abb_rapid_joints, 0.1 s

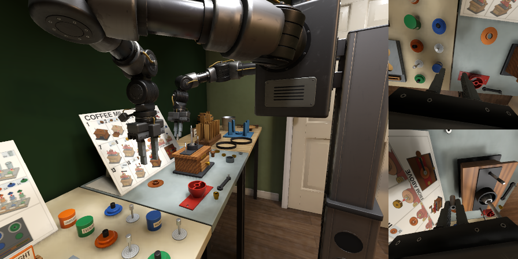R joints 92 2 -108 62 -61 23 47, 593 6 1018, -10 30 -95, -95 -31 0, 12. L joints 103 54 -115 127 -74 -2 -16, 409 350 1031, 0 0 -100, 6 -100 0, 39. Torso joints 854. Base. Camera -33 698 1227, 58 -79 -19, -81 -59 -4
T_ROB_R: MoveAbsJ [92.2,2.0,-108.2,62.5,-61.1,23.2,47.1], vmax, fine, tool0;
T_ROB_R: g_MoveTo 12.2;
T_ROB_L: MoveAbsJ [103.4,54.5,-115.2,126.8,-73.9,-2.2,-16.1], vmax, fine, tool0;
T_ROB_L: g_MoveTo 38.6;
Set_torso [853.9];
Set_base [0.0,0.0,0.0];

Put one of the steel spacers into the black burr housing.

T_ROB_R: MoveAbsJ [93.3,3.4,-101.2,73.7,-63.9,15.9,60.7], vmax, fine, tool0;
T_ROB_R: g_MoveTo 7.6;
T_ROB_L: MoveAbsJ [103.3,54.6,-115.2,126.6,-73.9,-2.2,-16.4], vmax, fine, tool0;
